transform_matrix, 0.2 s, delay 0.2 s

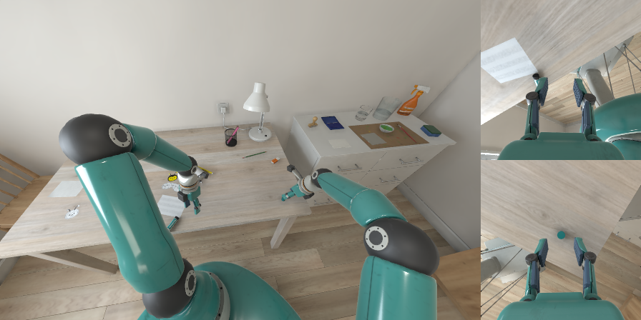R 585 104 85, 10 38 -92, 96 -27 0, 48. L 255 408 102, -20 -2 -98, 8 -100 1, 46. Camera 124 48 751, 54 41 -73, 60 -80 0
right matrix: 0.248 0.963 0.102 0.585 0.887 -0.268 0.377 0.104 0.390 -0.003 -0.921 0.085; gripper: 0.048
left matrix: 0.977 0.080 -0.199 0.255 0.077 -0.997 -0.024 0.408 -0.201 0.008 -0.980 0.102; gripper: 0.046

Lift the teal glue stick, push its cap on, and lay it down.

right matrix: 0.248 0.963 0.102 0.585 0.886 -0.268 0.378 0.109 0.392 -0.003 -0.920 0.070
left matrix: 0.967 0.083 -0.242 0.182 0.081 -0.997 -0.018 0.470 -0.243 -0.002 -0.970 0.083
